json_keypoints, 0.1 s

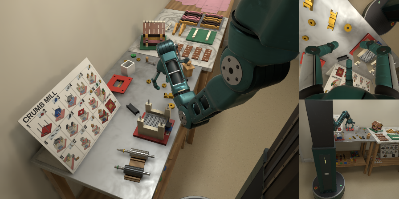R 366 -340 1021, -1 1 -100, -18 98 1, 64, tips 0 -40 152, 35 20 152, -34 20 152. Base. Camera 130 437 1700, 28 -67 -69, -92 -38 0
{"arm": {"points": [367.2, -340.5, 1141.1, 374.0, -380.9, 1020.8, 358.6, -298.7, 1021.4], "thumb": [0.0, -40.3, 152.4], "index": [34.9, 20.2, 152.5], "middle": [-34.4, 19.9, 152.3]}, "base": [0.0, 0.0, 0.000]}

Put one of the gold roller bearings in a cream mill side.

{"arm": {"points": [364.0, -381.1, 1115.3, 373.4, -422.0, 995.4, 354.4, -340.4, 995.3], "thumb": [0.0, -40.4, 152.4], "index": [34.8, 20.1, 152.4], "middle": [-34.5, 19.9, 152.2]}, "base": [0.2, 0.0, 0.000]}
